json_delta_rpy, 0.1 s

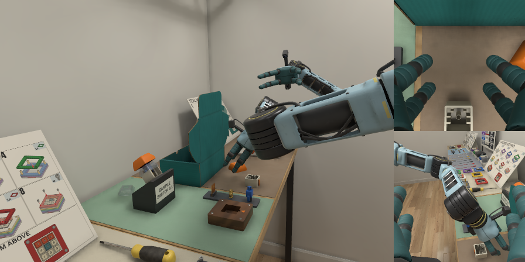R 479 -162 351, -13 98 -13, 99 12 -8, 112, tips 19 -66 131, 19 66 131, -19 66 131, -19 -66 131. L 575 -12 76, 52 11 -85, 21 -98 0, 57, tips 19 37 131, 19 -37 131, -19 -37 131, -19 37 131. Base. Camera 112 744 378, 63 -75 -21, -77 -63 -5

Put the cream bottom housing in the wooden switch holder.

{"left": {"position": {"x": -14.5, "y": -2.9, "z": 1.7}, "grip": 0.52}}
